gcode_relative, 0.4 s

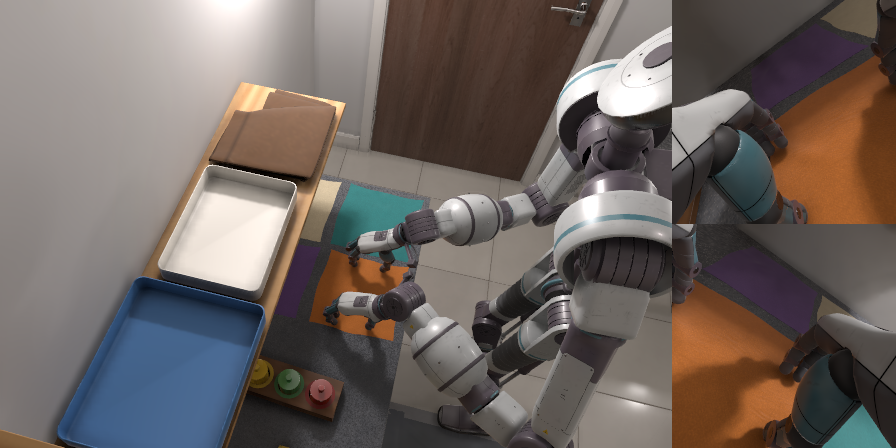R 477 -26 26, 3 0 -100, 100 -4 3, 65, tips 21 16 153, 30 101 155, 5 101 154. L 488 167 27, 4 0 -100, -100 3 -4, 75, tips 21 -9 153, 30 -105 155, 6 -105 155. Base. Camera 420 898 1522, 10 -57 -82, -97 -23 4

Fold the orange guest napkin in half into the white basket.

T1 G91 G1 X0.0 Y-0.2 Z17.2 A0.0 B0.0 C0.0 S87.7
T1 M100 (thumb) -0.7 -5.6 1.3
T1 M100 (index) 0.0 7.0 0.0
T1 M100 (middle) 0.0 7.0 0.0
T2 G91 G1 X0.2 Y-0.1 Z17.8 A0.0 B0.0 C0.0 S88.9
T2 M100 (index) 0.0 -3.0 0.0
T2 M100 (middle) 0.0 -3.9 0.0
